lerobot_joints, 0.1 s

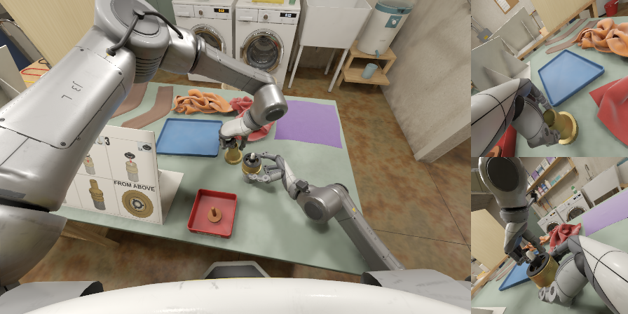R joints -8 31 -17 124 -136 29 -118, 465 -70 76, 25 92 -31, 97 -26 0, 56, tips 13 18 134, 25 89 138, 7 92 135, -11 46 61. L joints 101 14 -110 73 -82 91 -22, 561 -5 72, 0 0 -100, -11 -99 0, 27, tips 14 -20 134, 16 -78 136, 7 -47 80, -11 -44 71. Torso joints 702. Camera 129 -4 592, 59 -2 -80, -3 -100 0
{"right_j1.pos": -8.2, "right_j2.pos": 30.9, "right_j3.pos": -17.1, "right_j4.pos": 123.5, "right_j5.pos": -135.8, "right_j6.pos": 28.9, "right_j7.pos": -118.0, "right_grip.pos": 54, "right_thumb_x.pos": 13.3, "right_thumb_y.pos": 18.0, "right_thumb_z.pos": 133.8, "right_index_x.pos": 25.4, "right_index_y.pos": 89.5, "right_index_z.pos": 138.5, "right_middle_x.pos": 7.5, "right_middle_y.pos": 91.8, "right_middle_z.pos": 134.9, "right_ring_x.pos": -11.2, "right_ring_y.pos": 46.3, "right_ring_z.pos": 60.5, "left_j1.pos": 101.3, "left_j2.pos": 13.7, "left_j3.pos": -110.2, "left_j4.pos": 73.4, "left_j5.pos": -82.2, "left_j6.pos": 91.1, "left_j7.pos": -22.0, "left_grip.pos": 26, "left_thumb_x.pos": 13.5, "left_thumb_y.pos": -19.9, "left_thumb_z.pos": 134.2, "left_index_x.pos": 16.4, "left_index_y.pos": -78.4, "left_index_z.pos": 135.9, "left_middle_x.pos": 6.5, "left_middle_y.pos": -47.2, "left_middle_z.pos": 79.9, "left_ring_x.pos": -10.6, "left_ring_y.pos": -43.7, "left_ring_z.pos": 71.2, "t1.pos": 702.4}

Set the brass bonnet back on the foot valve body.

{"right_j1.pos": -8.2, "right_j2.pos": 30.9, "right_j3.pos": -17.1, "right_j4.pos": 123.6, "right_j5.pos": -135.8, "right_j6.pos": 28.9, "right_j7.pos": -118.0, "right_grip.pos": 40, "right_thumb_x.pos": 12.3, "right_thumb_y.pos": 62.1, "right_thumb_z.pos": 118.8, "right_index_x.pos": 25.4, "right_index_y.pos": 81.5, "right_index_z.pos": 138.4, "right_middle_x.pos": 6.0, "right_middle_y.pos": 59.9, "right_middle_z.pos": 124.0, "right_ring_x.pos": -11.2, "right_ring_y.pos": 45.8, "right_ring_z.pos": 60.5, "left_j1.pos": 100.4, "left_j2.pos": 13.0, "left_j3.pos": -110.6, "left_j4.pos": 72.8, "left_j5.pos": -82.8, "left_j6.pos": 90.5, "left_j7.pos": -21.7, "left_grip.pos": 19, "left_thumb_x.pos": 14.5, "left_thumb_y.pos": -23.8, "left_thumb_z.pos": 134.2, "left_index_x.pos": 16.4, "left_index_y.pos": -71.4, "left_index_z.pos": 135.4, "left_middle_x.pos": 6.4, "left_middle_y.pos": -46.5, "left_middle_z.pos": 79.5, "left_ring_x.pos": -10.5, "left_ring_y.pos": -43.7, "left_ring_z.pos": 71.4, "t1.pos": 702.6}
